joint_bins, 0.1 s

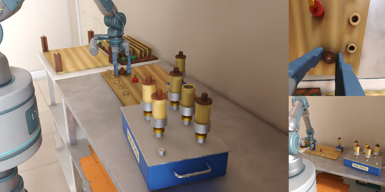R joints -42 51 93 0 35 -48, 475 398 23, 1 0 -100, -100 0 -1, 40. Torso joints 209. Base. Camera 456 -1042 572, 9 90 -43, 99 -10 -1

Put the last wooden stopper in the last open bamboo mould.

128 124 130 128 130 128 87 128 128 128 128
